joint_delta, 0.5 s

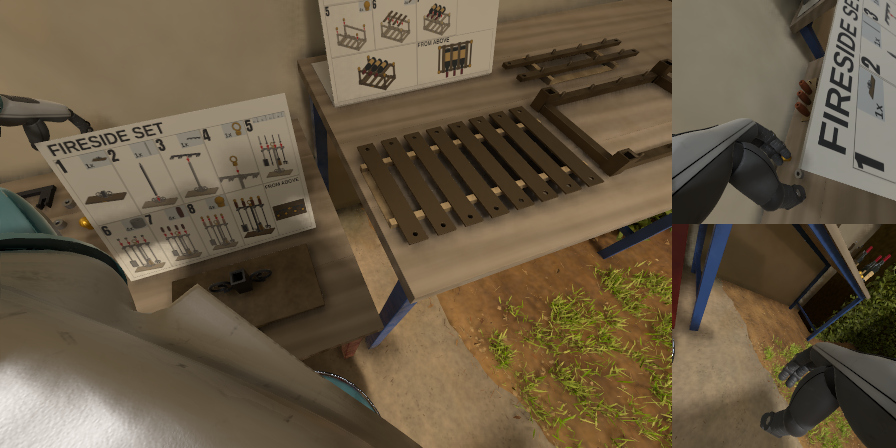R joints -59 34 9 101 27 8 8, 100 -419 520, 0 0 -100, 100 -1 0, 50, tips 15 14 125, 21 80 125, 4 79 125. L joints -14 45 75 90 60 -91 -34, 253 706 799, -12 5 -99, -96 -25 11, 41, tips 15 -19 124, 21 -75 126, 4 -75 125. Torso joints 167. Base. Head 33 59. Camera 190 37 1202, 44 28 -85, 54 -84 0

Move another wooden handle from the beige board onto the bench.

R500500500500500500500501t500500500i500500500m500500500 L603580291508491542629499t500500500i500500500m500500500
